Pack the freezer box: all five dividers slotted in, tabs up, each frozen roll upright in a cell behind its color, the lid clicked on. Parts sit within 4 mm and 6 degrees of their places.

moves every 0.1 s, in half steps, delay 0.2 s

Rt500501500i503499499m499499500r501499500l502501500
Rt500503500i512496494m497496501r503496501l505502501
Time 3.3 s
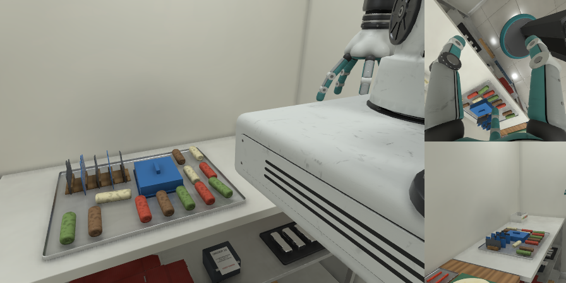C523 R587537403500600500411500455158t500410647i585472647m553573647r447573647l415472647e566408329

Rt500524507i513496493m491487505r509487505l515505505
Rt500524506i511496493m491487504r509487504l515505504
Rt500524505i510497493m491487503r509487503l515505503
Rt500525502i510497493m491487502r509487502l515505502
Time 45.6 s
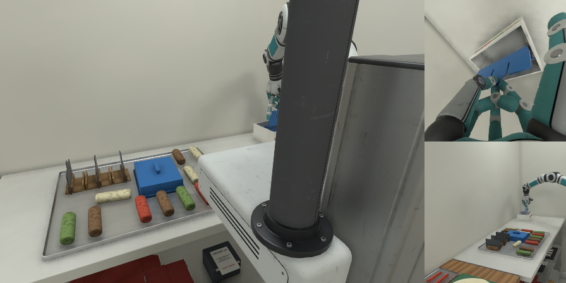C523 R579583551527593524446494584001t500494646i611464630m506508647r494509647l520506593e556495438

R497498497
hold
hold
hold
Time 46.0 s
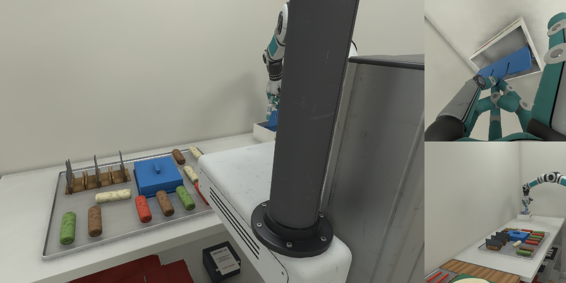C523 R579583551527593524446494584001t500494646i611464630m506508647r494509647l520506593e556495438

R500500496500502500500
R500506496502504501500
R500514496502504501500
R501520496502504501500
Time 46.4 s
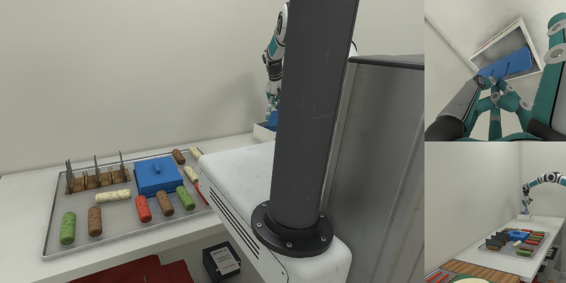C523 R579583551527593524447494584001t500494646i611464630m506508647r494509647l520506593e556495438

R501524496
R500524496
R500518496
R499510497
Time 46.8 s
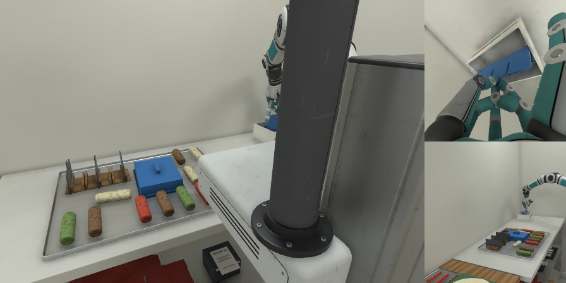C523 R579588551528593524448493585001t500494646i611464630m506508647r494509647l520506593e556497439

hold
hold
hold
R501506498
R501516498
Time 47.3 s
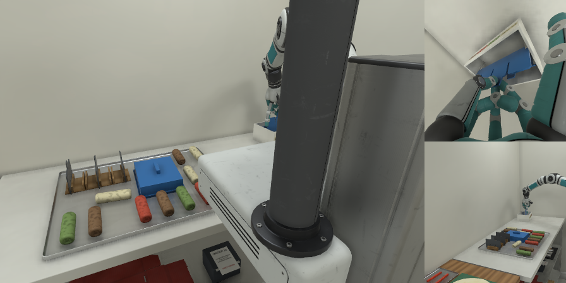C523 R579591551528593524448493585001t500494646i611464630m506508647r494509647l520506593e556498439

R501530496
R499538497
R499542497
R499542497
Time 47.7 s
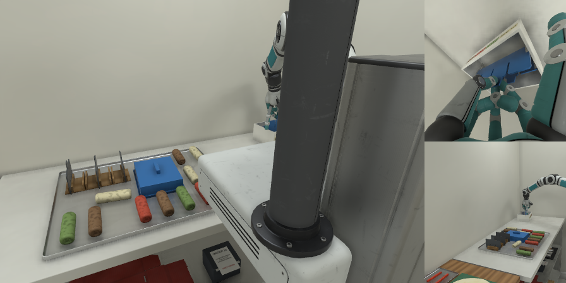C523 R579596551528593524448493585001t500494646i611464630m506508647r494509647l520506593e556501440

R501532498
R501522496
R500512496
R500508496
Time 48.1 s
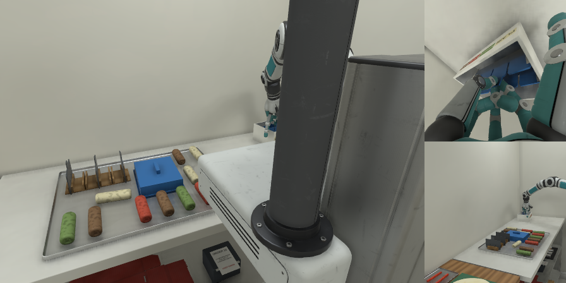C523 R579605551528593524449493585002t500494646i611464630m506508647r494509647l520506593e556506442

hold
hold
Rt500491500m504505500r496505500
hold
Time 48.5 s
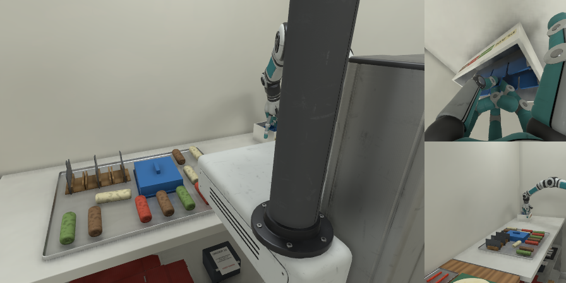C523 R579606551528593525449493585001t500495646i611464630m506508647r494509647l520506593e556507442

Rt500491499r496505500
Rt500491500m503505500r497504500
Rt500495501m502503500r499502500
hold
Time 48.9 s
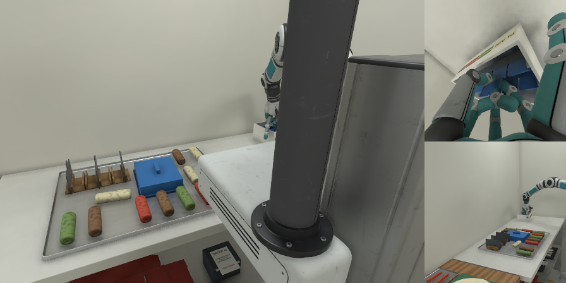C523 R579607551528593524449493585015t500485645i611464630m509512647r490513647l520506593e556508442

Rt500500501
hold
hold
R499484497
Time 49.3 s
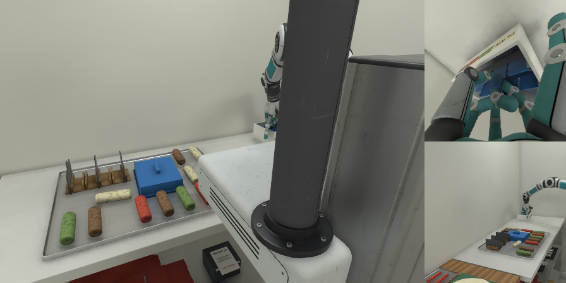C523 R579606551528593524448493585021t500481646i611464630m511515647r490515647l520506593e556507442

R497470497
R483458489500496500500
R463456478500492500500
R432464464501486498500
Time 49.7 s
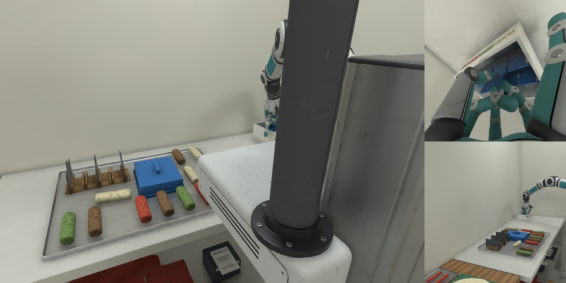C523 R578603551527593524448493585020t500482646i611464630m511515647r490515647l520506593e556505441

R406478450499482497500
R389486442498478499500
R384490438498476499500
R384492438498476499500
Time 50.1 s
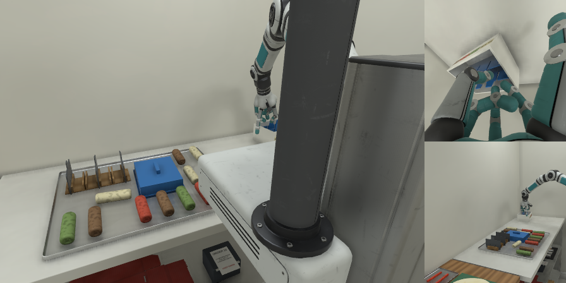C523 R561596543526593528438494578020t500482646i611464630m511515647r490515647l520506593e550490437

R384492438500476500500
R384492438500476500500
R384492438499476497500
R384494438498476499500
